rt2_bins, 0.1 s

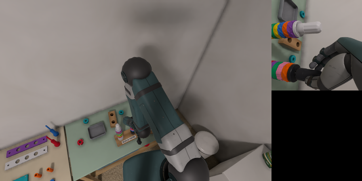R 424 142 250, 52 -28 -81, 47 88 0, 18, tips 15 29 124, 23 60 125, 7 63 125. Base. Camera 15 164 1083, 62 -8 -78, -12 -99 0

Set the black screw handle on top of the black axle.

0 128 128 128 128 129 127 249 128 129 128 128 128 128 129 127 128 128 128 128
